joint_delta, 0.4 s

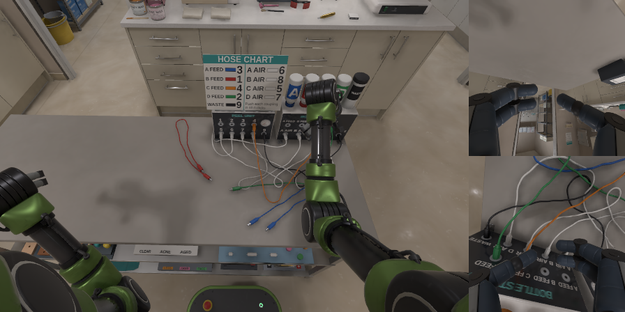R joints 2 29 93 -33 -97 -128, 653 -298 982, 6 3 -100, -44 90 0, 26, tips 0 -22 130, 12 21 131, -12 21 131. L joints 45 3 135 -26 -83 -106, 412 583 1059, 61 32 -72, -41 91 6, 27, tips 0 22 129, 12 -21 131, -12 -22 131. Torso joints 620. Base. Head 0 54. Camera 106 1 1615, 58 0 -81, 0 -100 0

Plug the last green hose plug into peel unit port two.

R495493513506502486499t500500500i500500500m500500501 L500500500500500500501t500500500i500500500m500500500 B500500500 E501500
